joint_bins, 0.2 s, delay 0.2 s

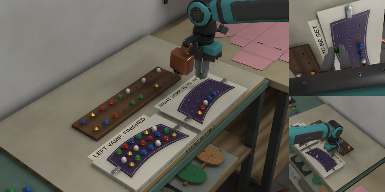R joints -19 -9 117 0 72 -90, 522 161 881, 0 0 -100, -94 -33 0, 13. Camera -405 901 1648, 70 -40 -59, -51 -86 -3

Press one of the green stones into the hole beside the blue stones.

129 126 131 128 128 127 0
